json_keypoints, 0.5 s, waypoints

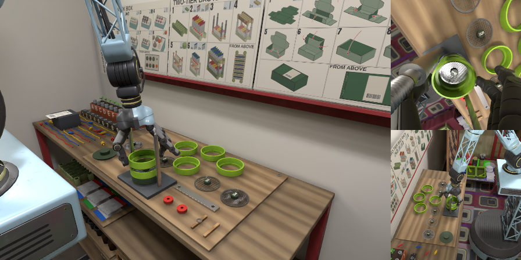R 511 214 891, 9 -6 -99, 84 -53 11, 93, tips 0 -62 176, 30 95 176, 0 54 178, -30 105 172. Base. Camera 81 -400 1275, 69 62 -38, 66 -75 -2
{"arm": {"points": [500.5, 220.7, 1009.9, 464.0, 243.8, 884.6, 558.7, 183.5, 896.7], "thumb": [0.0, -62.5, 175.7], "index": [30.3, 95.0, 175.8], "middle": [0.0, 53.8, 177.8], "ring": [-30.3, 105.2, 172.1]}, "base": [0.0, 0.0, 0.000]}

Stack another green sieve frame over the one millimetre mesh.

{"arm": {"points": [499.6, 220.5, 994.9, 469.6, 239.7, 870.3, 551.8, 187.4, 880.9], "thumb": [0.0, -48.8, 175.8], "index": [30.3, 94.6, 176.3], "middle": [0.0, 32.0, 175.7], "ring": [-30.3, 108.3, 169.9]}}
